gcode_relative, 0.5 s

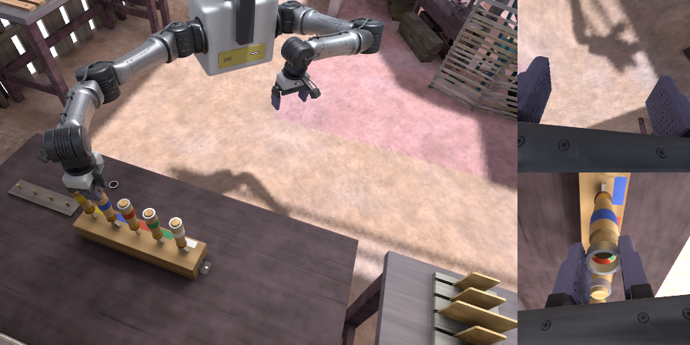R 552 -636 269, -1 0 -100, -85 52 1, 30. L 448 3 277, 0 0 -100, 0 -100 0, 94. Base. Camera 1151 -518 983, -53 32 -79, 45 89 6

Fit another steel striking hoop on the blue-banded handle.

T1 G91 G1 X0.0 Y0.3 Z-13.1 A-0.2 B-0.4 C0.0 S44.6
